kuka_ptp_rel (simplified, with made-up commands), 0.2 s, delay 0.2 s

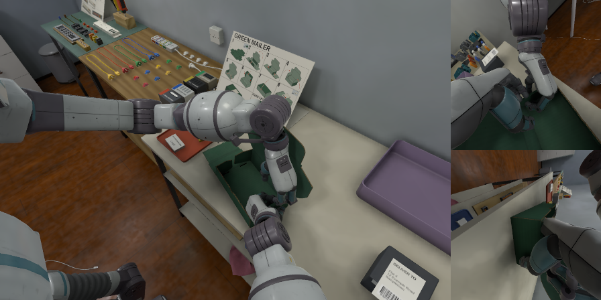R joints 62 58 -76 120 23 -28 -35, 614 -125 35, 78 -1 -62, -11 98 -15, 2, tips 24 45 152, 30 72 153, 7 64 152. L joints 69 17 -57 99 60 -91 -33, 614 -94 111, 7 27 -96, 10 96 27, 52, tips 21 -22 153, 30 -94 154, 6 -94 154. Torso joints 488. Base. Camera 295 -381 778, 33 57 -75, 81 -58 -7

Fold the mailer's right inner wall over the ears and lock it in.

R: PTP_REL {A1 0.77, A2 -0.55, A3 -0.66, A4 0.05, A5 0.12, A6 -2.33, A7 -0.78}
R: GRIP(0.0)
R: SET_thumb({thumb_x -2.0, thumb_y -9.0, thumb_z 5.0})
R: SET_index({index_x 0.1, index_y 5.2, index_z 2.9})
R: SET_middle({middle_x -0.3, middle_y 5.0, middle_z 5.0})
L: PTP_REL {A1 -0.61, A2 0.21, A3 -0.30, A4 -0.59, A5 -0.41, A6 0.89, A7 -0.70}
L: GRIP(52.2)
